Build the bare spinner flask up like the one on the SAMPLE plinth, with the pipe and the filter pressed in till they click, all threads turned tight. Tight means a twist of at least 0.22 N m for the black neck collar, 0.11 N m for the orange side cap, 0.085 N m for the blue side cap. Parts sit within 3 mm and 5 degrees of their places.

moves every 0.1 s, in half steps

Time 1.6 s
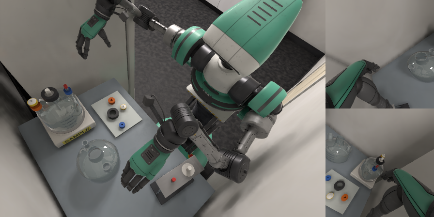C558 R448637404500600500425500434096t515488623i521606624m504606625r487607622l472604602e494643479 L501637286500600500575500567096t515512623i521394624m504394625r487393622l472396602e578649291

hold
B496500500
B486499500
B471498501
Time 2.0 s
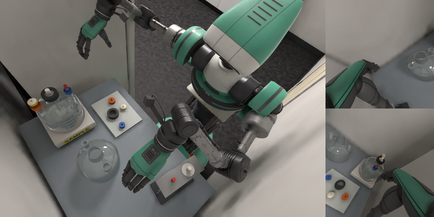C558 R450638405500600500425500434096t515488623i521606624m504606625r487607622l472604602e496643480 L502638287500600501575499567096t515512623i521394624m504394625r487393622l472396602e579649293

B457497501
L511490512 B446497501
R509494509 B439497501
B436497501
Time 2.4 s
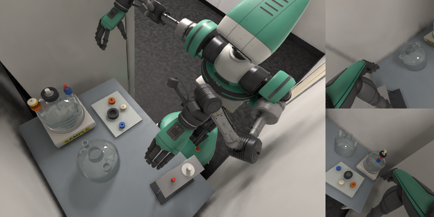C558 R467637422500600499425499434096t515488623i521606624m504606625r487607622l472604602e510643494 L520637304500600500574500567096t515512623i521394624m504394625r487393622l472396602e594649307

B436496501
B440496501
B448497502
B459498501
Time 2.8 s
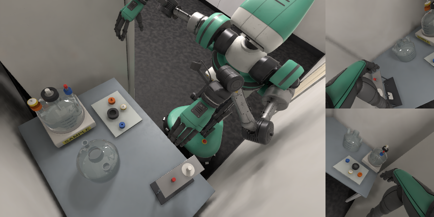C558 R483637438500600499425499433096t515488623i521606624m504606625r487607622l472604602e527644511 L537636321500600500574500567096t515512623i521394624m504394625r487393622l472396602e612649324

B472499501
B486499500
hold
hold
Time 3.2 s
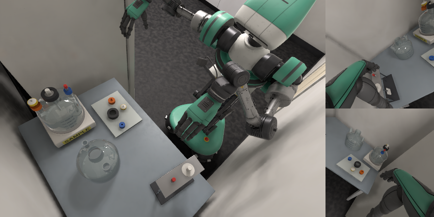C558 R487637441500600499425499433096t515488623i521606624m504606625r487607622l472604602e532644516 L540637324500600500574500567096t515512623i521394624m504394625r487393622l472396602e617649330

hold
hold
hold
hold
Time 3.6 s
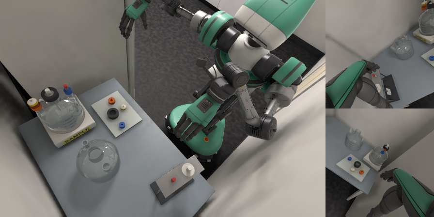C558 R487637441500600499425499433096t515488623i521606624m504606625r487607622l472604602e532644516 L540637324500600500574500567096t515512623i521394624m504394625r487393622l472396602e617649330

hold
hold
hold
hold
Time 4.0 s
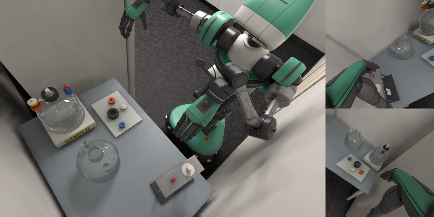C558 R486638441500600500425500433096t515488623i521606624m504606625r487607622l472604602e532644516 L540637324500600500574500567096t515512623i521394624m504394625r487393622l472396602e617649330

Re494510494
Re484528479
Re476544465
Re472548454
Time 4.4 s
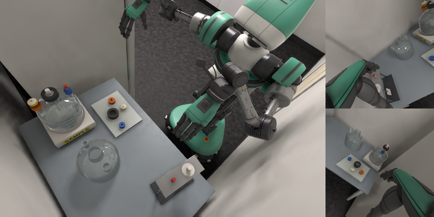C558 R486637441500600499425499433096t515488623i521606624m504606625r487607622l472604602e529648513 L540637324500600500574500567096t515512623i521394624m504394625r487393622l472396602e617649330

Re473550446
Re473550442
R500498500e476542440
Re483528457
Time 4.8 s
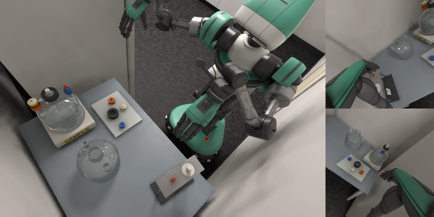C558 R486638441500600499425500433096t515488623i521606624m504606625r487607622l472604602e524659501 L540637324500600500574500567096t515512623i521394624m504394625r487393622l472396602e617649330

hold
R503500501
hold
hold
